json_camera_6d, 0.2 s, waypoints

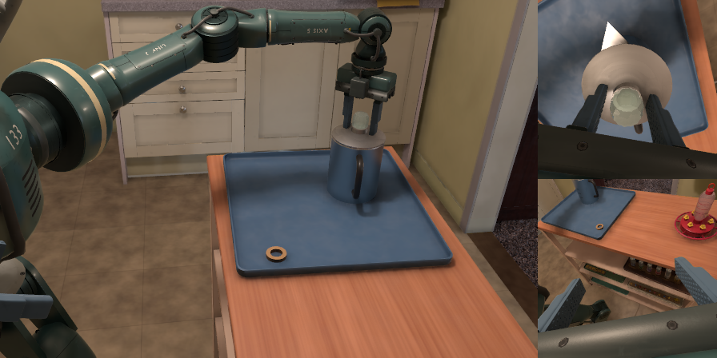R -255 97 573, 64 19 75, 67 36 -66, 110. L 192 -113 1209, -4 86 51, 86 29 -42, 48. Camera 705, 4 -85 -53
{"right": {"position": [-0.255, 0.097, 0.573], "rotation": [0.390, -0.915, -0.103, 0.666, 0.357, -0.655], "gripper": 0.110}, "left": {"position": [0.192, -0.113, 1.209], "rotation": [0.507, -0.427, 0.749, 0.861, 0.288, -0.419], "gripper": 0.048}}

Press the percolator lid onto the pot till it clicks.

{"right": {"position": [-0.255, 0.097, 0.573], "rotation": [0.390, -0.915, -0.103, 0.665, 0.357, -0.656], "gripper": 0.110}, "left": {"position": [0.191, -0.104, 1.214], "rotation": [0.508, -0.426, 0.749, 0.860, 0.289, -0.420], "gripper": 0.048}}
